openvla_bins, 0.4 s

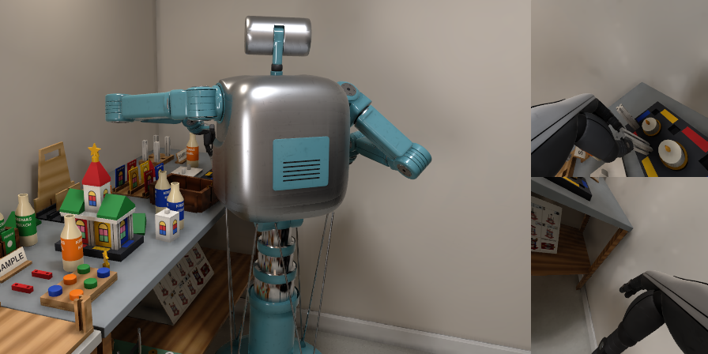R 272 38 2059, -1 97 23, -37 -21 90, 96, tips 15 -12 123, 21 106 124, 4 106 125. L -212 -101 2069, 13 88 45, -26 47 -85, 5, tips 16 -33 124, 16 -60 126, 7 -45 63. Base. Camera 664, 4 -95 -31

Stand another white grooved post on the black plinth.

128 128 128 128 128 128 255 128 128 128 128 128 128 128 128 128 136 129 126 134 121 147 0 128 128 128 128 128 128 128 128 128 128 128 128
